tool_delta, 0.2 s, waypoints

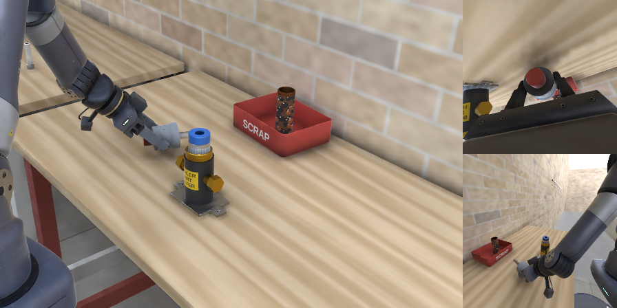R -146 611 1164, 68 70 21, -27 -2 96, 56. Base. Camera 1509, 1 49 87, 100 -2 0

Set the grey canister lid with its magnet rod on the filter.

R470501471499497498490 B500500500
